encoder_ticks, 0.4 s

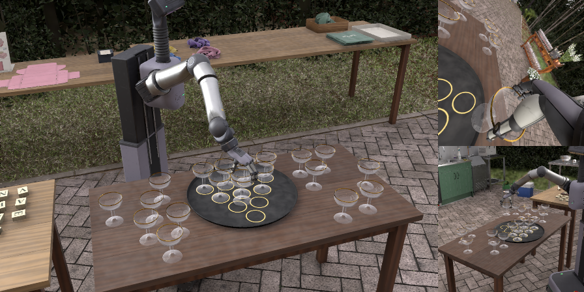R joints 123 0 -42 84 -91 37 101, 578 -376 214, 0 0 -100, 99 -15 0, 81, tips 12 -9 104, 18 84 105, 3 85 105, -11 83 102. Torso joints 773. Base. Camera 1033 -1608 1055, -36 80 -48, 92 40 -3
3445,2051,1569,3007,1007,2468,3200,81,12,-9,104,18,84,105,3,85,105,-11,83,102,773,0,0,2048

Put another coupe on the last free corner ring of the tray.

3325,2050,1647,2901,1070,2418,3150,67,11,25,106,17,70,107,4,71,104,-10,77,103,774,0,0,2048
